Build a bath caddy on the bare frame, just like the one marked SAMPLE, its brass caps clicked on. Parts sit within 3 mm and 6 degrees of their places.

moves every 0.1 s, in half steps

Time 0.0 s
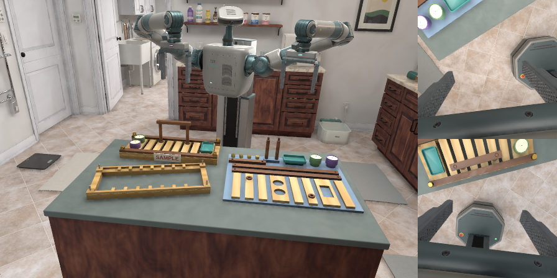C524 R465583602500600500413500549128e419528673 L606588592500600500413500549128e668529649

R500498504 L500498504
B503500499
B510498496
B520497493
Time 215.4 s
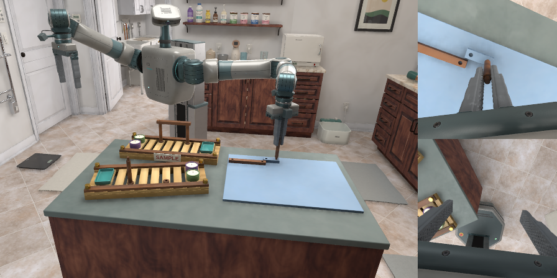C524 R354583573500600500424500565128e323527652 L580634543500600500592500539013e593570627

L441424476498504499500
L408428460500506500500
L388442451500508500500
L376456444502510501500e481494395
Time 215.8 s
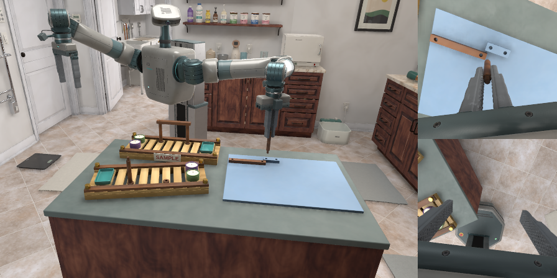C524 R354583573500600500424500565128e323527652 L566624536501600500593499536013e591566619

L369466440500510500500e476502389
L366472441499510502500e470510383
L364478440499510502500
L364482440499510502500
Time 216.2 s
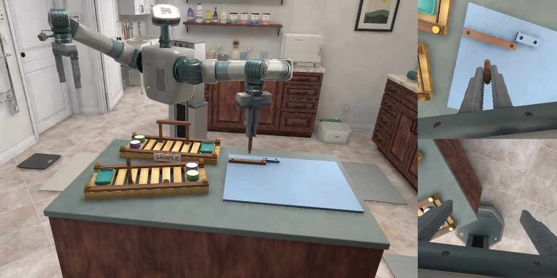C524 R354583573500600500424500565128e323527652 L545620526500600500595500531013e587566601

L364486440500510500500
L364488440500510500500
L364492440500508500500
L365494438499508502500
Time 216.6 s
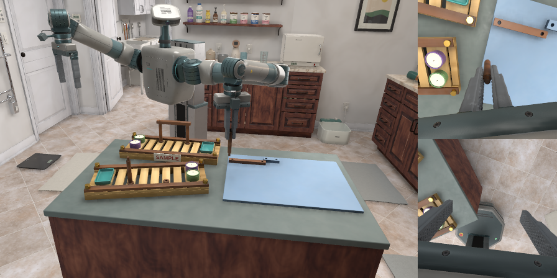C524 R354583573500600500424500565128e323527652 L526618517501600500596499526013e579569581

L364498440499508502500
L362500439499510502500
L362502439498510499500
L362506439498510499500
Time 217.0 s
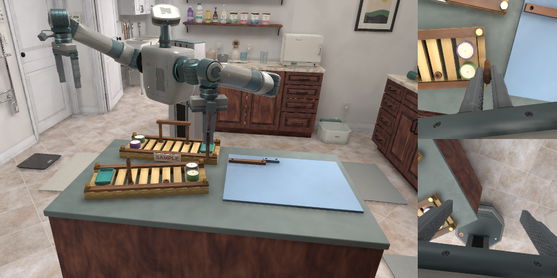C524 R354583573500600500424500565128e323527652 L502618506500600501598500521013e565574562

L364512440498510499500
L366516441497510501500e384532405
L368522441497510501500e382528415
L376530444497508501500e388522427
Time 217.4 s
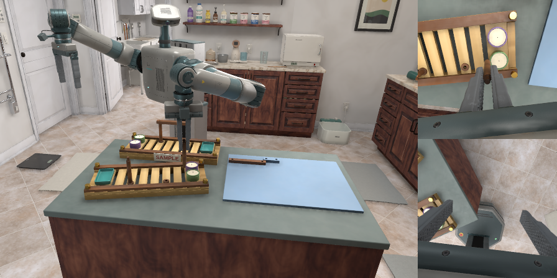C524 R354583573500600500424500565128e323527652 L483621497500600501599500516013e547580546

L390538452498508499500
L417542464
L446542478
L472530490497502501500
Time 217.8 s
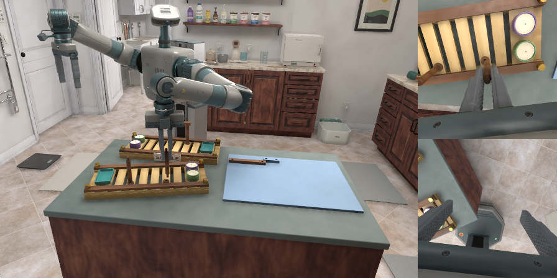C524 R354583573500600500424500565128e323527652 L467628490501600500599499513013e533583539

hold
hold
hold
hold
hold
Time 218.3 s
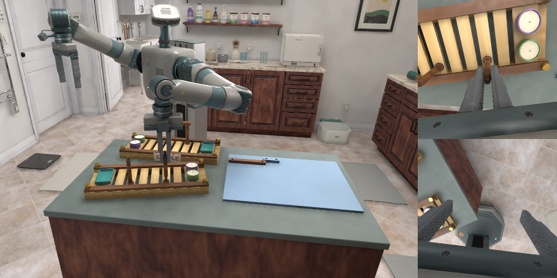C524 R354583573500600500424500565128e323527652 L466630489500600500599500512013e533584538

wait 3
L499500504
L499504504
L499508502
L501510503
